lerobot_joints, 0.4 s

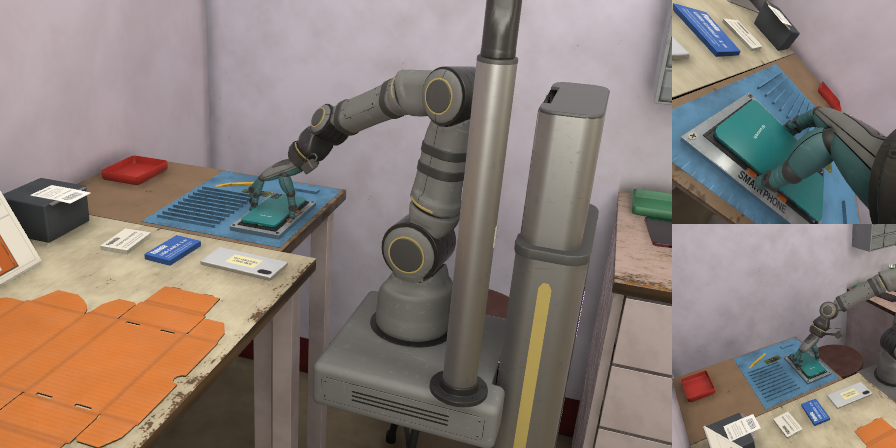R joints 8 -15 -22 132 29 33 -51, 391 -118 22, 3 4 -100, 100 2 3, 71, tips 13 -1 105, 18 83 106, 4 83 105. Torso joints 340. Base. Camera -214 1134 581, 32 -86 -39, -93 -36 3
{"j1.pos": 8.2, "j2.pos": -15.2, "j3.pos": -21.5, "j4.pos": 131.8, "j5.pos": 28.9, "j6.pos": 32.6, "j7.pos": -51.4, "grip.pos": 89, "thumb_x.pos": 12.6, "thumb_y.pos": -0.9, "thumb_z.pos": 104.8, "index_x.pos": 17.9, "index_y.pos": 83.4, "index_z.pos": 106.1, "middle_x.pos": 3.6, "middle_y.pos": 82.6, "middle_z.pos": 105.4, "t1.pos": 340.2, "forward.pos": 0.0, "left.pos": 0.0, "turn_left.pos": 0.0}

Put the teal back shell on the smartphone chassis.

{"j1.pos": 8.2, "j2.pos": -15.0, "j3.pos": -21.5, "j4.pos": 131.8, "j5.pos": 28.9, "j6.pos": 32.6, "j7.pos": -51.4, "grip.pos": 92, "thumb_x.pos": 12.6, "thumb_y.pos": -2.1, "thumb_z.pos": 104.8, "index_x.pos": 17.6, "index_y.pos": 84.3, "index_z.pos": 106.1, "middle_x.pos": 4.0, "middle_y.pos": 84.7, "middle_z.pos": 105.4, "t1.pos": 340.1, "forward.pos": 0.1, "left.pos": -0.1, "turn_left.pos": 0.0}
